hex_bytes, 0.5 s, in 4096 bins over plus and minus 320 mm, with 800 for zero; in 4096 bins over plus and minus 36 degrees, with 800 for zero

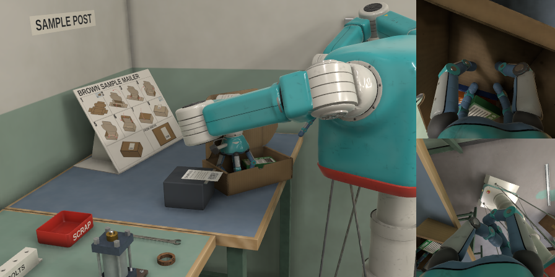R 363 444 1429, 8 100 0, 31 -2 -95, 0, tips 0 23 85, 3 0 107, 0 8 107, -99 0 106. L 69 537 1325, 9 99 -7, -100 8 -5, 46, tips 0 30 123, 30 0 123, 0 -29 123, -30 0 123. Base. Camera 554, -1 30 95, 100 4 0

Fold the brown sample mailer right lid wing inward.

6ADA91908700966BEAFFF8008008008008008008008008008008008008047FB7D6800800800A1A800800800800800800800800800800800800800800800
